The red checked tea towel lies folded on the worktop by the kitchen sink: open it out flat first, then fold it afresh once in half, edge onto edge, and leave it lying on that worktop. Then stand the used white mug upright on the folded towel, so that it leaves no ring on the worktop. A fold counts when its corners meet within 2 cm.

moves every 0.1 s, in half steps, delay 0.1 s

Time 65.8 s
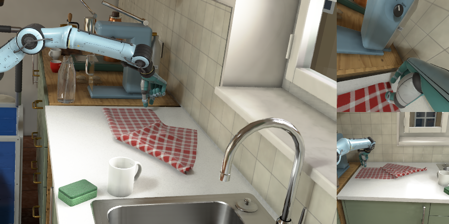C520 R497666737500600499549500587015t517532648i518579650m507552588r489548578l474547571e374603709

hold
hold
hold
R498514499
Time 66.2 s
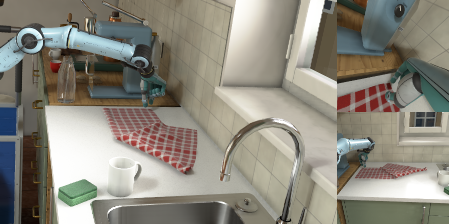C520 R497666738500600500549500587015t517532648i518579650m507552588r489548578l474547571e373603709

R500528500
R500536500
R498532499
hold
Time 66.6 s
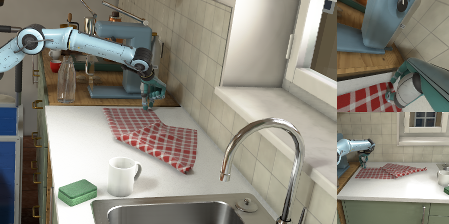C520 R497671738500600500549500587015t517532648i518579650m507552588r489548578l474547571e374603709

R496510499
hold
hold
hold
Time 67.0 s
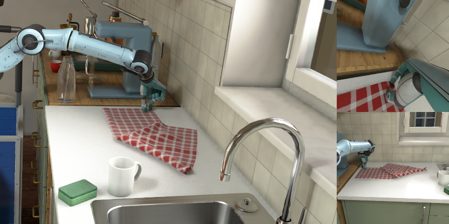C520 R497672738500600500549500587015t517532648i518579650m507552588r489548578l474547571e374603709

hold
R498502499
hold
Ri499500499
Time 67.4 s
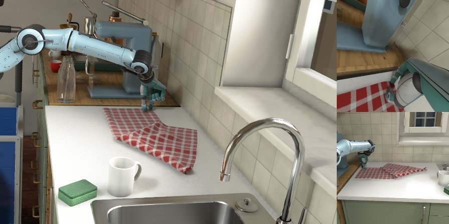C520 R497672738500600500549500587015t517532648i518579650m507552588r489548578l474547571e374603709

hold
hold
hold
hold
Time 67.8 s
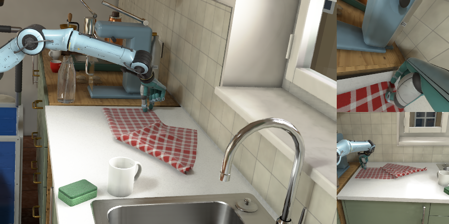C520 R497672738500600500549500587015t517532648i518578649m507552588r489548578l474547571e374603709

R496502499
Ri499501501
hold
R498502499
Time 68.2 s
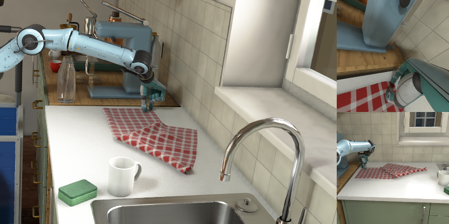C520 R497672738500600500549500587015t517532648i518578649m507552588r489548578l474547571e374603709

hold
hold
Rt500503500i500496500
Rt501504500i501494500
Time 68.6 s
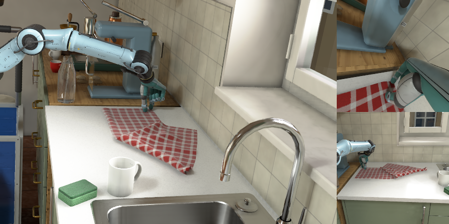C520 R497672738500600500549500587014t517533648i518578649m507552588r489548578l474547571e374603709

Rt501504500i501494500
Rt500504500i501494500
Rt500503500i501494500
Rt500503500i501494500
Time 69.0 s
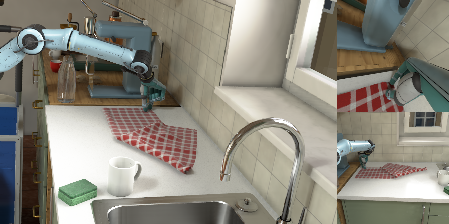C520 R497672738501600500549500587006t518538648i519571650m507552588r489548578l474547571e374603709

Rt500504500i501494499
Ri500494500
Rt500504500i500495500
Rt500504500i501494499
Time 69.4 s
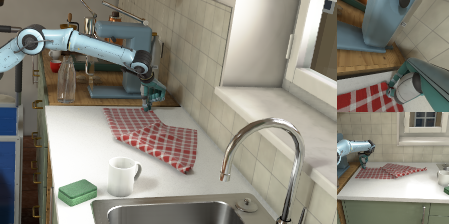C520 R497672738501600500549500587000t518542648i519564650m507552588r489548578l474547571e374603709

Rt500504500i501494498
Rt500504500
Rt499505500
Rt499506500
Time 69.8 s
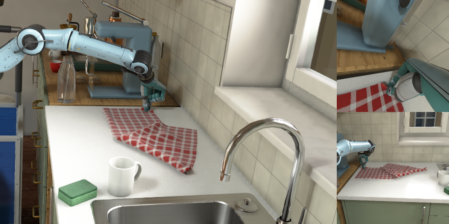C520 R497672738500600500549500587000t518545649i520560649m507552588r489548578l474547571e374603709

Rt500507500
Rt500507500
Rt500507499i500501501
Rt501509497i501495499m500500499r500500499
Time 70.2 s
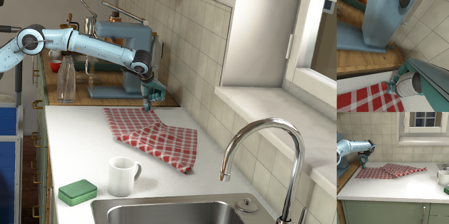C520 R497672738500600500549500587000t517548650i520563650m507552588r489548578l474547571e374603709

Rt502513495i502489497m501500496r500500497l501500497
Rt502514494i502486495r500500496
Rt502514495m500500496l501501497
Ri502488496m500500496r500500497l501501497
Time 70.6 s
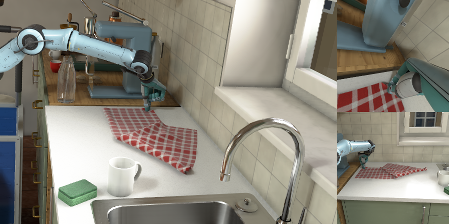C520 R497672738500600500549500587000t517548649i520560649m508552584r489548575l475547567e374604709

Rt502517496i502488496m500500496r500500497
Rm500500496r500500497l500500497
Rm500500496r499501497l500500497
Rm500500496r499501497
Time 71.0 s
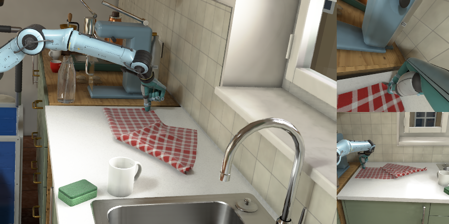C520 R497672738500600500549500587000t516549650i520561649m508552579r489548571l475548564e374603709

Rm500501497r500501497l500501497
Rr500501497
Rm500502499l500501498
Rm500501499r499502499
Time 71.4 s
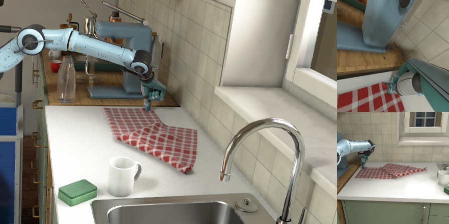C520 R497672738500600500549500587000t516550650i520561649m508553575r488549568l474549561e374603709

hold
Rr500502499
R496500499r500501499
R491482495
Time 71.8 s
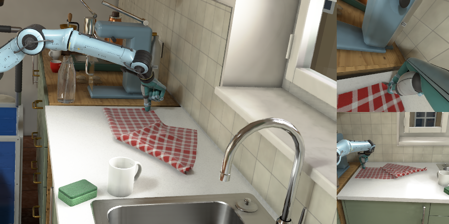C520 R497672738500600500549500587000t516550650i520561649m508554575r488551567l474549560e374603709

R484460490
R479444486
R479442488
R486462491
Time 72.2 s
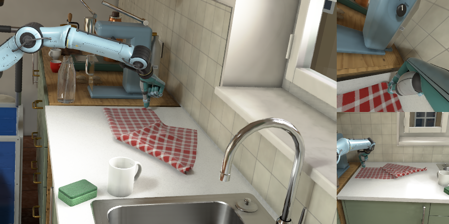C520 R495665736501600500549500587000t516549650i520561649m508554575r488551566l474549560e371601709

R491478495
Rt502501499i500499500m500499505r500499504l501499504
Rm500498508r500498507l501498506
Ri500499500m500499509r500498508l501498507
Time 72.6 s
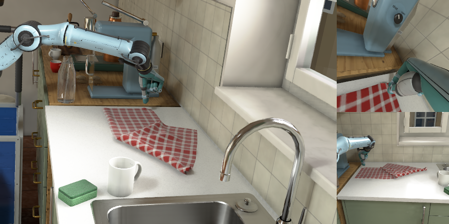C520 R494662736500600500549500587000t517548650i520562650m508553578r488550569l475549563e370600708

Rm500500507r500498506l500499505
Rt501504498i500498499m500500505r500499504l500499504
Rt501505498i500497499
Rt501506498i500496499m500500501
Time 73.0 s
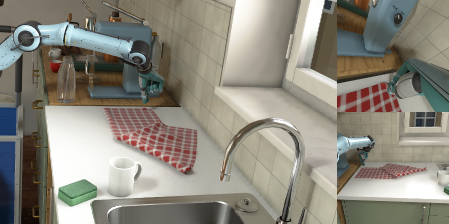C520 R494662736500600500549500587000t517548649i520562650m508552587r488548577l474546570e370600708

Ri501495498m500500498r500500499l501501499
Ri501495498m500500497r500500497l501501498
Ri501496499m500500497l500501498
R498502499i501495499m500500498l500500498
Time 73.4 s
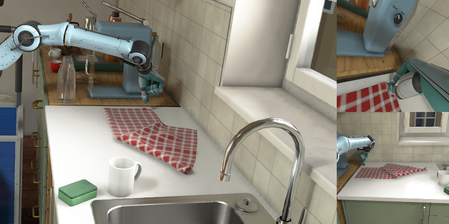C520 R494662736500600500549500587000t517549648i520563650m508552584r488548575l475547568e370600708

R501512503t501501499i500499500m500500499l500500499
R508524507503500499500t501492499i499508500m500500502r500500502l500499502
R512534509t501485499i498516500m500500505l500500502
R514536509t501485500i498517500r500500503l500500502
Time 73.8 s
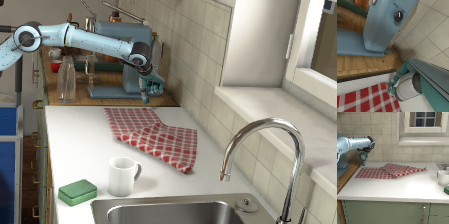C520 R495664736501600500549500587000t517545648i519566650m508552585r488548576l474547569e371601708

R508528507503500499500i499510499r500500503l501500502
Rr500500502
Rt500499500i500501500
hold
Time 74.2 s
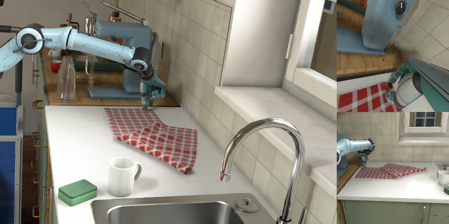C520 R497668737501600501549498587016t518532648i518579649m508552589r488548579l475547571e373603709

hold
R499510496
R498520493
R498526493
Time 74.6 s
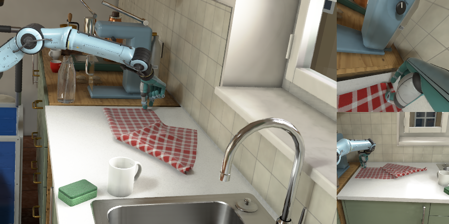C520 R497669737501600502549498587016t518532648i518580650m508552589r488548579l475547571e373603709

R498522495
R498512499t500501500
R498506499
hold
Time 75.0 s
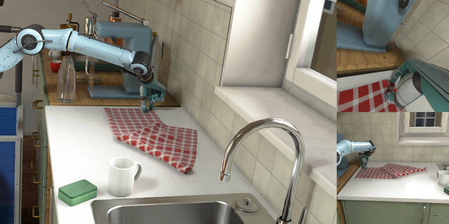C520 R497672737501600502549498587016t518532648i518580650m508552589r488548579l475547571e374603708

Ri500499500
hold
Ri499499499
Rt500503500i500495499
